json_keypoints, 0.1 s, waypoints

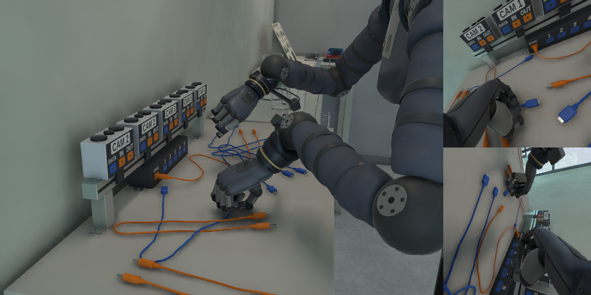R 492 -64 90, 66 -2 -75, 3 100 0, 12, tips 18 28 106, 17 66 108, 7 43 74, -10 40 66, -21 39 59. L 405 164 -3, 11 -15 -98, -95 -31 -5, 0, tips 18 -37 106, 19 -53 108, 6 -44 70, -10 -41 62, -21 -40 56. Base. Camera 236 956 397, 23 -92 -31, -97 -24 1
{"right": {"points": [413.5, -61.3, 180.0, 491.9, -79.5, 89.6, 492.8, -48.0, 89.6], "thumb": [17.6, 28.1, 106.4], "index": [17.3, 65.7, 108.0], "middle": [6.6, 43.4, 73.8], "ring": [-9.6, 40.1, 65.7], "little": [-21.2, 39.3, 59.4]}, "left": {"points": [391.9, 181.7, 114.9, 395.1, 160.5, -3.6, 414.0, 166.8, -2.5], "thumb": [17.7, -36.7, 106.2], "index": [19.0, -53.5, 107.6], "middle": [6.4, -43.8, 69.8], "ring": [-10.0, -41.2, 61.7], "little": [-20.9, -39.9, 55.8]}, "base": [0.0, 0.0, 0.000]}

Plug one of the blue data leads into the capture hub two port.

{"right": {"points": [412.2, -61.3, 179.0, 491.9, -79.1, 89.7, 492.8, -47.7, 89.7], "thumb": [17.6, 27.9, 106.4], "index": [18.0, 65.9, 108.0], "middle": [6.6, 43.0, 73.9], "little": [-20.8, 39.5, 58.6]}, "left": {"points": [392.8, 181.8, 115.6, 392.3, 159.4, -3.2, 419.0, 168.1, -1.6], "thumb": [17.7, -31.0, 107.2], "index": [18.0, -63.5, 107.7], "middle": [6.4, -43.9, 73.4], "ring": [-10.1, -42.2, 63.8], "little": [-21.0, -38.8, 58.3]}, "base": [0.3, 0.0, -0.001]}
